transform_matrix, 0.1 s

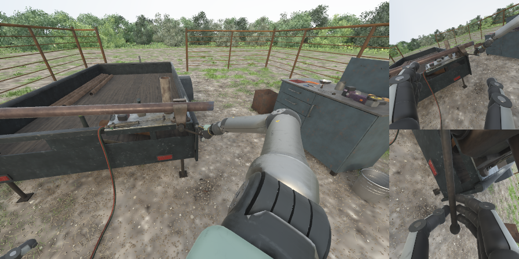R 536 -801 905, 69 -35 -63, 23 -72 65, 8, tips 0 -16 144, 23 10 147, 0 10 147, -23 11 146. L 508 34 1156, 35 -93 -7, -89 -31 -34, 126, tips 0 76 145, 23 -74 147, 0 -74 147, -23 -74 147. Camera 103 -76 1479, 47 -70 -54, -83 -56 0
right matrix: 0.687 0.229 0.689 0.536 0.594 -0.724 -0.351 -0.801 0.419 0.650 -0.634 0.905; gripper: 0.008; thumb: 0.000 -0.016 0.144; index: 0.023 0.010 0.147; middle: 0.000 0.010 0.147; ring: -0.023 0.011 0.146
left matrix: -0.299 -0.888 0.349 0.508 -0.184 -0.305 -0.934 0.034 0.936 -0.344 -0.072 1.156; gripper: 0.126; thumb: 0.000 0.076 0.145; index: 0.023 -0.074 0.147; middle: 0.000 -0.074 0.147; ring: -0.023 -0.074 0.147

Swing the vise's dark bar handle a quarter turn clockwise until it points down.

right matrix: 0.630 0.130 0.765 0.546 0.536 -0.787 -0.307 -0.792 0.562 0.604 -0.566 0.883; gripper: 0.000; thumb: 0.000 0.008 0.132; index: 0.023 -0.002 0.140; middle: 0.000 -0.002 0.140; ring: -0.023 -0.002 0.141
left matrix: -0.300 -0.888 0.350 0.509 -0.183 -0.306 -0.934 0.034 0.936 -0.344 -0.071 1.156
